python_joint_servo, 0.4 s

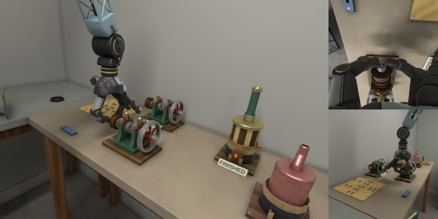R joints 3 32 0 121 -3 27 11, 604 -29 934, -1 -2 -100, 98 -20 0, 15, tips 0 -21 158, 30 124 157, 0 17 160, -30 124 157. Torso joints 567. Base. Camera 68 -464 1253, 87 35 -36, 40 -91 9
arm.servo_j([0.047, 0.565, 0.004, 2.120, -0.049, 0.463, 0.201])
arm.gripper.move(0.015)
arm.move_thumb(0.000, -0.021, 0.158)
arm.move_index(0.030, 0.124, 0.157)
arm.move_middle(0.000, 0.017, 0.160)
arm.move_ring(-0.030, 0.124, 0.157)
torso.move(0.567)
base.move(0.000, 0.000, 0.000)

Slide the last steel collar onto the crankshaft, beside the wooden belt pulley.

arm.servo_j([0.068, 0.565, 0.006, 2.123, -0.049, 0.460, 0.181])
arm.gripper.move(0.009)
arm.move_thumb(0.000, -0.018, 0.156)
arm.move_index(0.030, 0.117, 0.163)
arm.move_middle(0.000, 0.012, 0.157)
arm.move_ring(-0.030, 0.120, 0.161)
